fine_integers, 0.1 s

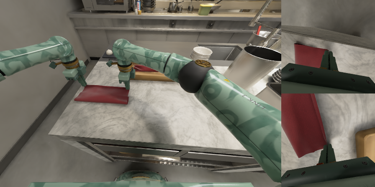R 545 75 27, -1 1 -100, 99 -11 -1, 2. L 568 333 29, 0 -1 -100, 99 -10 0, 2. Base. Head 0 49. Camera 154 0 418, 66 0 -75, 0 -100 0
54499,7457,2651,-23283,-20845,45,184,56827,33344,2911,23265,21039,-51,193,0,0,0,15,8524

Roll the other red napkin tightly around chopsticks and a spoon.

55651,7381,1889,-23339,-20895,2,0,57882,33359,2042,23256,21045,44,0,1,4,-1,16,8530
